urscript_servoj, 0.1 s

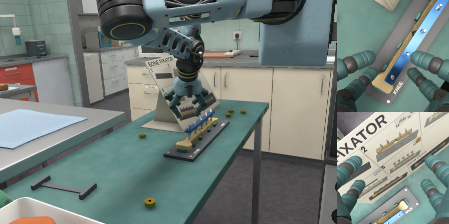R joints 101 53 -94 123 -109 98 15, 473 -224 1137, 38 -28 -88, -60 -80 -1, 77, tips 19 -45 130, 19 48 131, -19 48 131, -19 -48 131. L joints 89 44 -115 134 -127 52 -45, 349 37 975, 23 -38 -90, -84 -54 2, 36, tips 19 26 110, 19 -26 110, -19 -29 131, -19 28 131. Torso joints 801. Base. Camera -36 846 1239, 47 -84 -29, -88 -48 -5
servoj([1.7652, 0.9301, -1.6350, 2.1485, -1.9044, 1.7079, 0.2599]) # right
rq_move(80) # right
set_thumb([0.019, -0.045, 0.130]) # right
set_index([0.019, 0.048, 0.131]) # right
set_middle([-0.019, 0.048, 0.131]) # right
set_ring([-0.019, -0.048, 0.131]) # right
servoj([1.5537, 0.7650, -2.0010, 2.3376, -2.2172, 0.9076, -0.7858]) # left
rq_move(173) # left
set_thumb([0.019, 0.026, 0.110]) # left
set_index([0.019, -0.026, 0.110]) # left
set_middle([-0.019, -0.029, 0.131]) # left
set_ring([-0.019, 0.028, 0.131]) # left
set_torso([0.801])
set_base([0.000, 0.000, 0.0000])

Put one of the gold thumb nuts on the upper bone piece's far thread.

servoj([1.6871, 0.8032, -1.6659, 2.1035, -1.7750, 1.8311, 0.8565]) # right
rq_move(137) # right
set_thumb([0.019, -0.030, 0.114]) # right
set_index([0.019, 0.033, 0.116]) # right
set_middle([-0.019, 0.033, 0.116]) # right
set_ring([-0.019, -0.033, 0.116]) # right
servoj([1.6614, 0.8792, -1.9184, 2.3942, -1.9971, 1.1885, -0.4890]) # left
set_thumb([0.019, 0.025, 0.110]) # left
set_index([0.019, -0.027, 0.111]) # left
